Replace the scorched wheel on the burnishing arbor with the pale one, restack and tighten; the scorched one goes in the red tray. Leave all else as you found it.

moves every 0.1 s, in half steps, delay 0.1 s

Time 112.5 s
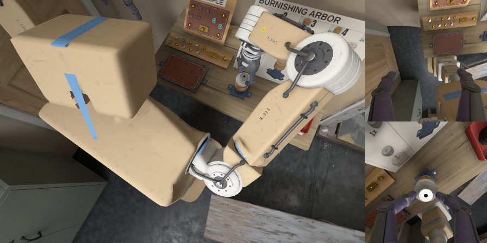C572 R537678345500600499544499410039t500472646i500528647e551584296 L432623386500600500584500447126t500575646i500426647e384560358

R499498497502394501500e504504502
R499496497500394500500
R499498497500394500500e498502504
R499498497500392500500
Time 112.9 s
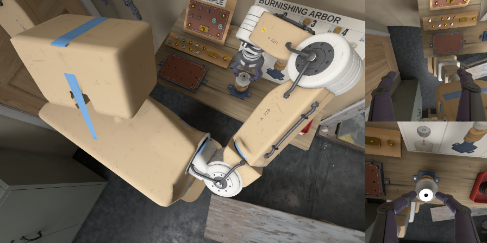C572 R537678345500600500594500467039t500472646i500528647e551584295 L432623386500600500585500447126t500575646i500426647e384560358

R499498497500392500500
R499498497500398500500t500505500i500494500
R499496497500426500500
R501498498502456501500t500505500i500494500
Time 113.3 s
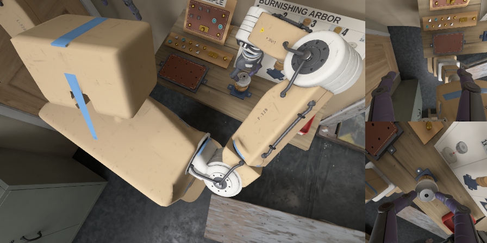C572 R537678345500600500592500540035t500474646i500526647e550582295 L432623386500600500585500447126t500575646i500426647e384560358

R501498498502478501500t500505500i500494500
R499498497500488500500t500505500i500499500
R499498497500500500500t500501500i500497499
R499498497500512500500t500507498i500488496
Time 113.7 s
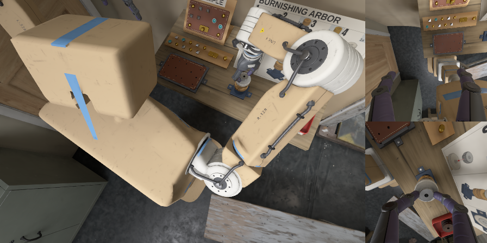C572 R537678345500600500585500553028t500478647i500523648e549581295 L432623386500600500585500447126t500575646i500426647e384560358

R501498498500530500500t500512495i500478492
R499498497500550500500t500517493i500473489
R499496497500578500500i500475489
R499496497500600500500t500517493i500474489
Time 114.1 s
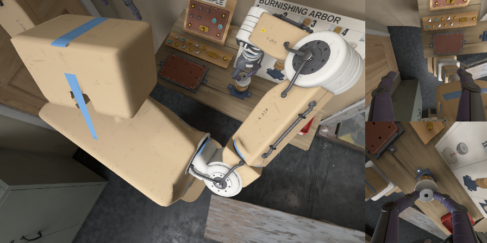C572 R537678345500600500596500528025t500479646i500521647e550582295 L432623386500600500585500447126t500575646i500426647e384560358

R499496497500610500500
R499498497500614500500
R499498497500612500500
R499496497500610500500
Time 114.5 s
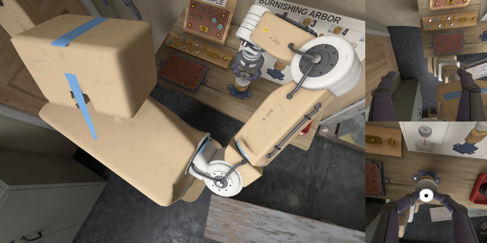C572 R537678345500600500587500451025t500479646i500521647e553586295 L432623386500600500585500447126t500575646i500426647e384560358

R499496497500614500500
R500496496500612500500
R500498496500614500500
R500498496498612499500e503512508
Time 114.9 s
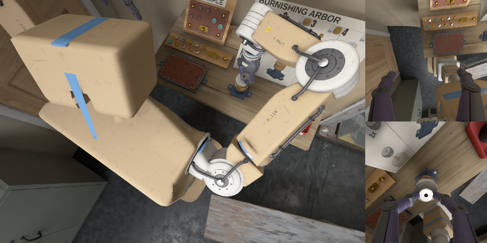C572 R537678345500600500522500402025t500479646i500520647e556590296 L432623386500600500585500447126t500575646i500426647e384560358

R499496497498610499500e496500505
R499496497500612500500
R500496496500612500500e499502502
R500498496500614500500e495496502
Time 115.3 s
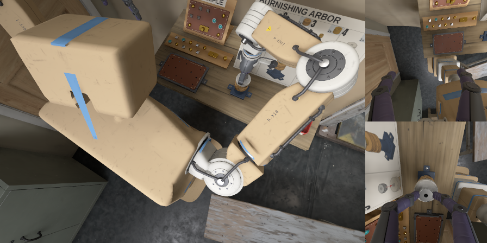C572 R537678345500600500444500417025t500479646i500520647e557592297 L432623386500600500584500447126t500575646i500426647e384560358

R500498496500612500500
R500496496500614500500e497500503
R500496496500610500500
R500496496500612500500e498502504
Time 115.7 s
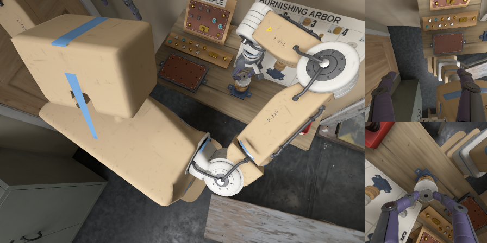C572 R537678345500600500401500485025t500479646i500520647e557591296 L432623386500600500585500447126t500575646i500426647e384560358

R500498496499612502500e497498503
R500498496500612500500
R500496496500614500500e497498503
R500496496500614500500
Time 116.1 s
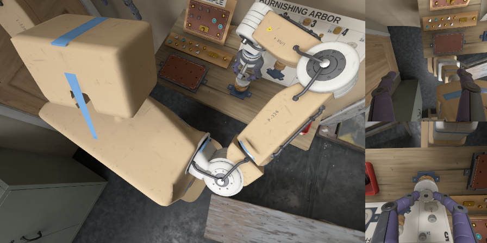C572 R537678345500600500422500562025t500479646i500520647e557592296 L432623386500600500585500447126t500575646i500426647e384560358

R498496495500612500500e501504503
R499498497500614500500e497500501
R499498497500614500500
R497496497500608500500e503508503
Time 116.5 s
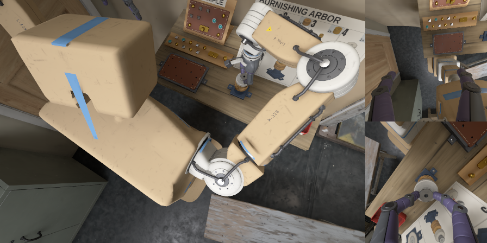C572 R537678345500600500493500600025t500479646i500521647e557592296 L432623386500600500584500447126t500575646i500426647e384560358

R499496497502582501500
R499496497500554500500
R499496497500526500500
hold
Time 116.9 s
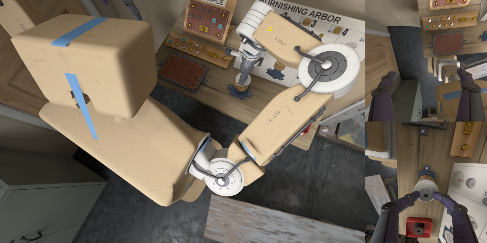C572 R537678345500600500545500589025t500479646i500521647e558593297 L432623386500600500584500447126t500575646i500426647e384560358

hold
R499496497500496500500t500513496i500481493
R499496497500492500500t500504499i500493498
R497496497500484500500t500499500i500501500
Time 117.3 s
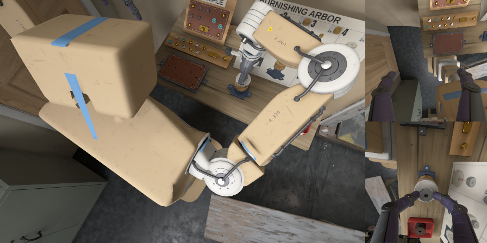C572 R537678345500600500545500590025t500479646i500521647e558593297 L432623386500600500585500447126t500575646i500426647e384560358

R497498497500472500500t500497500i500503500
R499498497500442500500t500495500i500504500
R499498497500412500500t500493500i500506500e492486499
R499498497500398500500t500496500
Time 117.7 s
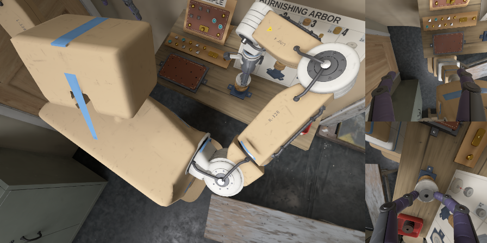C572 R537678345500600500515500599033t500475646i500525647e558593297 L432623386500600500585500447126t500575646i500426647e384560358

R499498497500394500500t500498500
R499496497500394500500i500501500
R499496497500394500500e487484499
R502498496500394500500
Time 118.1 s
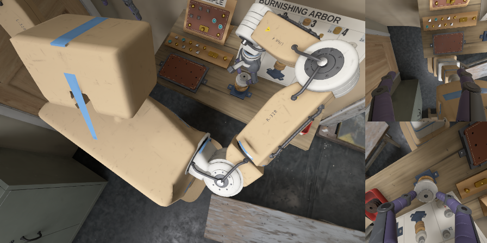C572 R537678345500600500441500581040t500472646i500529647e556590296 L432623386500600500584500447126t500575646i500426647e384560358

R501498498500396500500
R499498497500396500500e485484500
R499496497500394500500
R499496497500394500500
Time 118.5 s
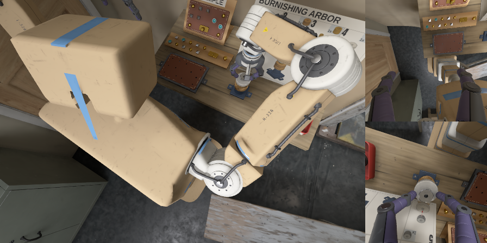C572 R537678345500600500401500516040t500472646i500529647e553586296 L432623386500600500584500447126t500575646i500426647e384560358

R499498497500394500500e495496502
R499498497500392500500
R499498497500396500500e499502502
R499498497500394500500
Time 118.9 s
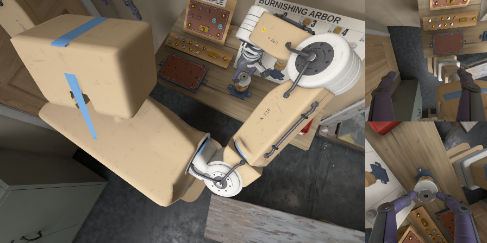C572 R537678345500600499418500443040t500472646i500529647e551584295 L432623386500600500584500447126t500575646i500426647e384560358

R499498497500394500500e499500502
R499496497502394501500e501504503
R499498497502394501500
R501498498500394500500e501504503
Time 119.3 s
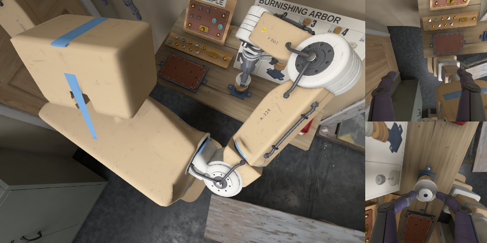C572 R537678345500600500481500402040t500472646i500529647e552584295 L432623386500600500584500447126t500575646i500426647e384560358

R499496497500392500500
R499498497500396500500e503504503
R499498497501394498500
R501498498500396500500e501504503
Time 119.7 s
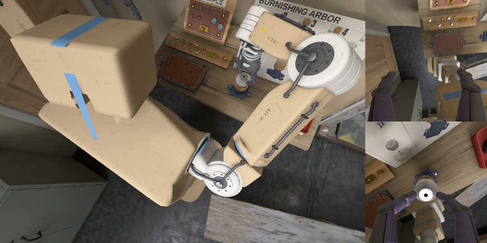C572 R537678345500600500556500417040t500472646i500529647e551584295 L432623386500600500585500447126t500575646i500426647e384560358

R499496497500396500500
R499498497502394501500e500500500
R499498497502400501500t500505500i500494500e504504502
R499498497500426500500
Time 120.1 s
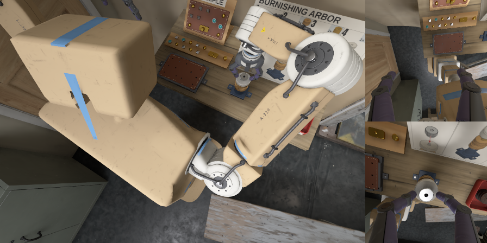C572 R537678345500600500598500479040t500472646i500529647e551583295 L432623386500600500585500447126t500575646i500426647e384560358

R501498498500454500500t500505500i500494500
R501498498500476500500t500505500i500494499
R499498497500488500500t500505500i500494499
Rt500501500i500497499
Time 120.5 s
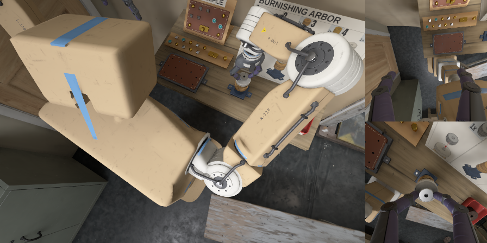C572 R537678345500600500600500510028t500477646i500522647e551583295 L432623386500600500585500447126t500575646i500426647e384560358

Rt500512495i500480492
Rt500524489i500464482
Rt500532483i500454472
R499496497500502500500
R499496497500516500500
R499496497500538500500
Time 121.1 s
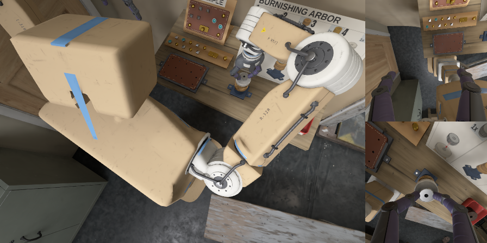C572 R537678345500600500600500509024t500480645i500520646e551583295 L432623386500600500585500447126t500575646i500426647e384560358

R499496497500570500500
R499496497500594500500
R499496497500606500500
R499496497500612500500
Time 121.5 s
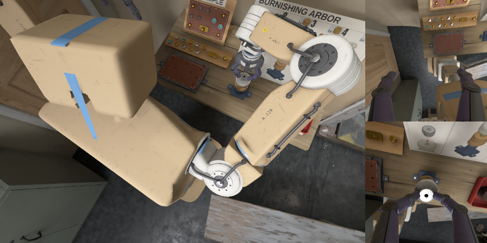C572 R537678345500600500590500456024t500480645i500520646e553586296 L432623386500600500585500447126t500575646i500426647e384560358

R499496497500612500500
R500496496501612498500
R500496496501610498500
R500496496500612500500
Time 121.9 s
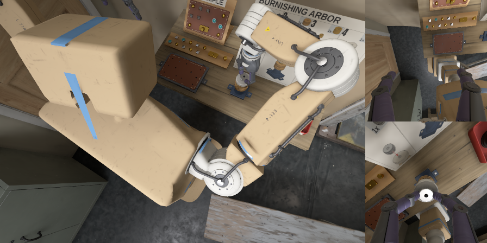C572 R537678345500600500528500404024t500480645i500520646e556590296 L432623386500600500585500447126t500575646i500426647e384560358

R500496496500610500500e503508503
R500496496500610500500e495496502
R500496496500612500500
R500496496500610500500e497498503
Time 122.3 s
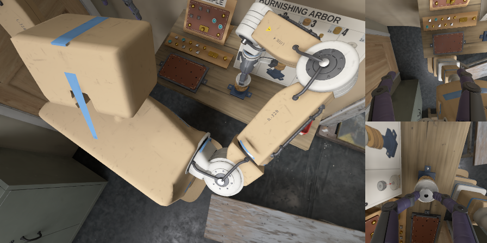C572 R537678345500600500450500413024t500480645i500520646e557591297 L432623386500600500584500447126t500575646i500426647e384560358

R500496496500612500500
R500496496500612500500e499502502
R500496496499612502500e496498500
R498496495500610500500
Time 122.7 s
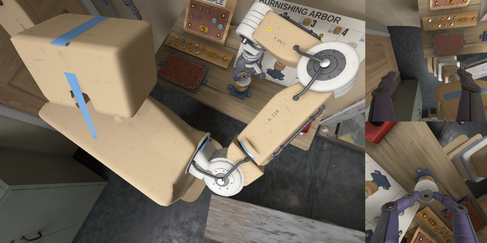C572 R537678345500600500403500476024t500480645i500520646e557592297 L432623386500600500584500447126t500575646i500426647e384560358

R498496495500594500500e497498503
R498496495500576500500
R497496497500558500500e497498503
R497496497500544500500
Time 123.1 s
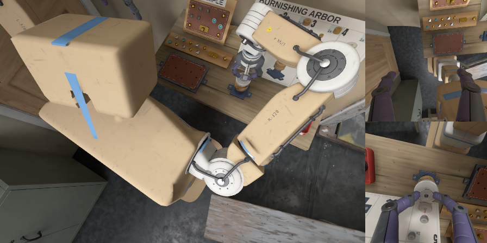C572 R537678345500600500408500539024t500480645i500520646e557592296 L432623386500600500585500447126t500575646i500426647e384560358

R498496495500536500500
R497496497500532500500
R497496497500532500500
R497496497500530500500
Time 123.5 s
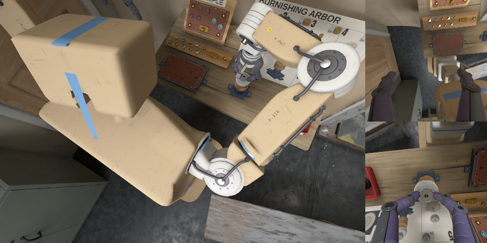C572 R537678345500600500421500562024t500480645i500520646e557592297 L432623386500600500585500447126t500575646i500426647e384560358

R497496497500528500500e496494500
R499496497500526500500e492486499
R497496497500520500500
R497496497500514500500
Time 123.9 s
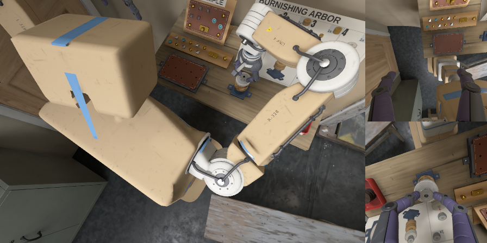C572 R537678345500600500435500576024t500480645i500520646e557591296 L432623386500600500585500447126t500575646i500426647e384560358

R497496497500510500500
R497496497500510500500
R497496497500510500500
R499496497499510502500
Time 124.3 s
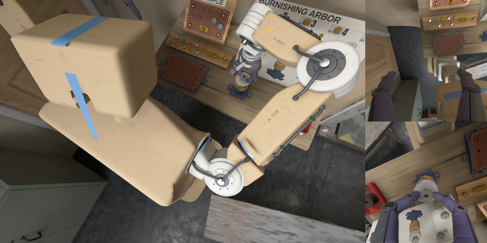C572 R537678345500600500441500581024t500480645i500520646e557591296 L432623386500600500585500447126t500575646i500426647e384560358

R499496497499510502500
R499498497500500500500
hold
hold
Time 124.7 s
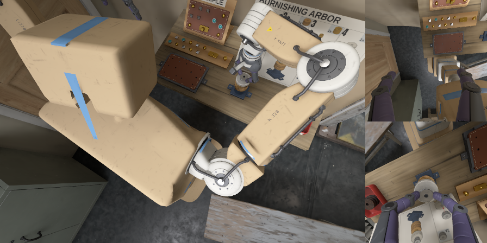C572 R537679345500600500442500581024t500480645i500520646e557592297 L432623386500600500585500447126t500575646i500426647e384560358

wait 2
Rt500530485i500457475
R499496497500500500500t500515494i500477491
R499496497500496500500t500499500i500500501
R499498497500496500500t500498500i500502500
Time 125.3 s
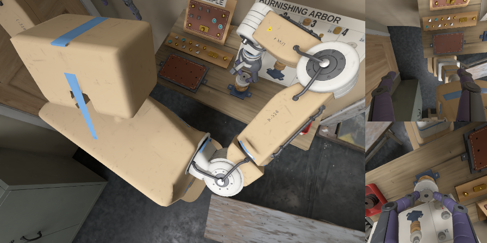C572 R537678345500600500441500581025t500479645i500521646e557592297 L432623386500600500585500447126t500575646i500426647e384560358

R499496497500496500500t500496500i500504500
R499486497t500492500i500508499
R499472497t500491500i500509499
R497452497t500494500i500506500e487472490
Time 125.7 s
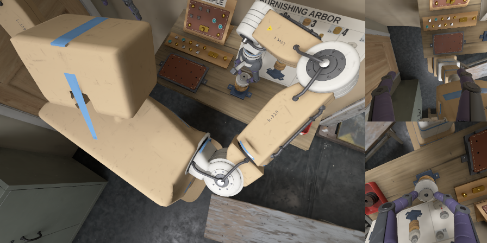C572 R537677345500600500439500579037t500473646i500526646e557591296 L432623386500600500584500447126t500575646i500426647e384560358

R495436491t500495500i500506500e478454481
R487428475t500486500i500514500e479448469
R477430457i500513500e484448458
R472442449500498500500e488454453
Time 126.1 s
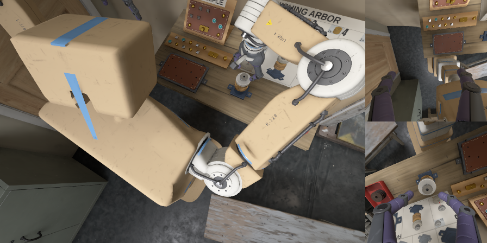C572 R535664342500600500439500579059t500462646i500537646e554583292 L432623386500600500584500447126t500575646i500426647e384560358

R473460447e495468461
R479476458
R486484472
R493492486
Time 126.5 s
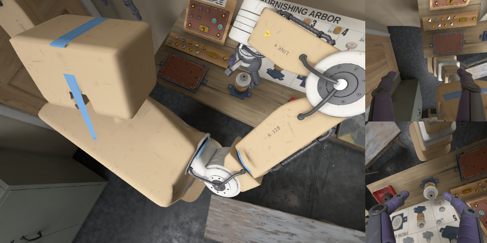C572 R530656333500600501438500579072t500455646i500544646e553575283 L432623386500600500585500447126t500575646i500426647e384560358

hold
hold
hold
hold
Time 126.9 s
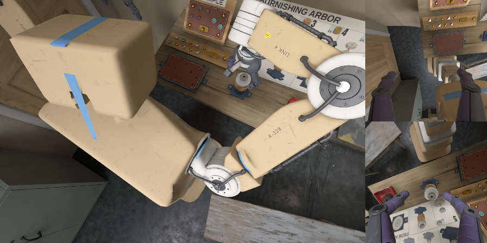C572 R530656332500600500438500579072t500455646i500544646e553575282 L432623386500600500585500447126t500575646i500426647e384560358

hold
hold
hold
hold
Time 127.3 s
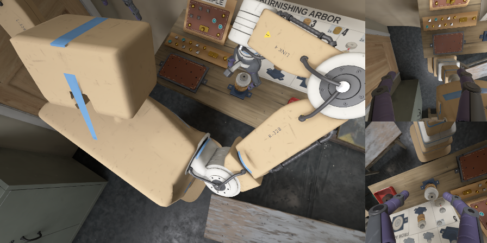C572 R530656332500600500438500579072t500455646i500544646e553575282 L432623386500600500584500447126t500575646i500426647e384560358

done
